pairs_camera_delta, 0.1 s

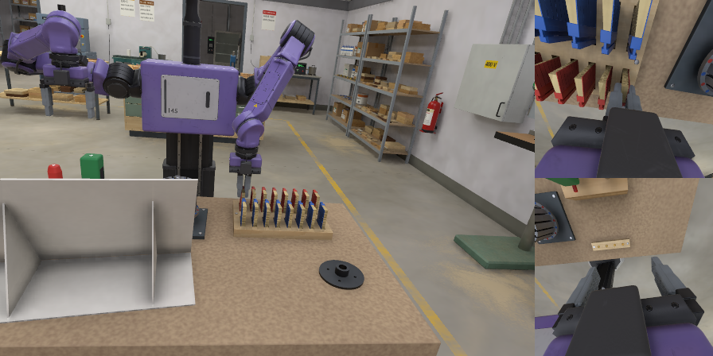R -543 -182 950, -10 93 35, -98 -3 -21, 94. L -77 45 1080, -10 92 37, -99 -6 -14, 11. Base. Camera 515, 10 -93 -36

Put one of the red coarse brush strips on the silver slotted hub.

R: position x=+0 y=+0 z=+0 | L: position x=+1 y=-5 z=-2 grip=-11 | base forward=+0 left=+0 turn_left=+0.0
